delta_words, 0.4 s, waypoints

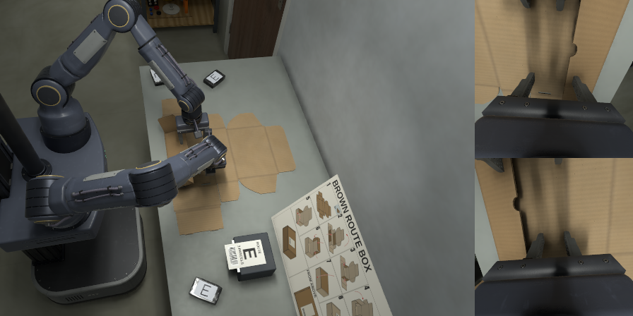R 22 1160 694, -6 97 25, 98 0 21, 40. L -31 1139 810, 5 100 1, -98 5 -21, 76. Base. Camera 1177, 10 84 54, 99 -12 0

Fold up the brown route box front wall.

R left 3 down 13 near 1 tipleft 1 open 1 L left 26 up 32 near 6 tipright 1 close 1 B500500500
